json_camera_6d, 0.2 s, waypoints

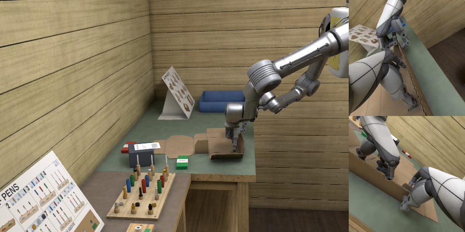R 316 77 2128, -16 95 28, -99 -16 -2, 11, tips 17 35 123, 17 78 124, 7 47 80, -11 43 72. L 293 139 2028, 4 95 29, -2 30 -96, 68, tips 9 8 133, 16 -106 136, 6 -47 80, -11 -43 72. Base. Camera 720, -5 -96 -27
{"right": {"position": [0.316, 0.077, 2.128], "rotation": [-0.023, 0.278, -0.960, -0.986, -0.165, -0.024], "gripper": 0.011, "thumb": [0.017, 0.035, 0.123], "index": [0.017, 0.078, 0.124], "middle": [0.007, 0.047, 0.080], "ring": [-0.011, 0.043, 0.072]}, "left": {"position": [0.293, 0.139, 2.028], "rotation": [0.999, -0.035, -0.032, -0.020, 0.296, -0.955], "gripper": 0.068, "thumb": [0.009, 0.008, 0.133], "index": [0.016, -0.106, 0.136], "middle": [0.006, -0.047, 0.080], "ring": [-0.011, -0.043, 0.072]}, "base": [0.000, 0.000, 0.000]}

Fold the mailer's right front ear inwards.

{"right": {"position": [0.315, 0.079, 2.129], "rotation": [-0.023, 0.275, -0.961, -0.987, -0.162, -0.022], "gripper": 0.003, "thumb": [0.017, 0.041, 0.121], "index": [0.018, 0.070, 0.122], "middle": [0.007, 0.047, 0.079], "ring": [-0.011, 0.043, 0.071]}, "left": {"position": [0.295, 0.149, 2.028], "rotation": [0.999, -0.040, -0.032, -0.020, 0.274, -0.961], "gripper": 0.053, "thumb": [0.010, 0.007, 0.133], "index": [0.018, -0.099, 0.137], "middle": [0.006, -0.047, 0.080], "ring": [-0.011, -0.043, 0.072]}, "base": [0.000, 0.000, 0.000]}
